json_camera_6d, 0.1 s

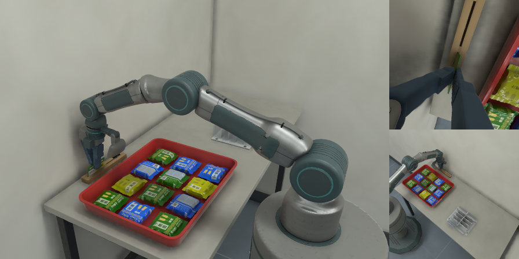R -373 132 1277, -14 84 52, 86 36 -36, 2. Base. Camera 770, 2 -89 -46
{"arm": {"position": [-0.373, 0.132, 1.277], "rotation": [0.488, -0.399, 0.776, 0.862, 0.358, -0.358], "gripper": 0.002}, "base": [0.000, 0.000, 0.000]}

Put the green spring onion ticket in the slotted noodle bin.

{"arm": {"position": [-0.371, 0.125, 1.273], "rotation": [0.488, -0.399, 0.777, 0.862, 0.359, -0.358], "gripper": 0.000}, "base": [0.000, 0.000, 0.000]}
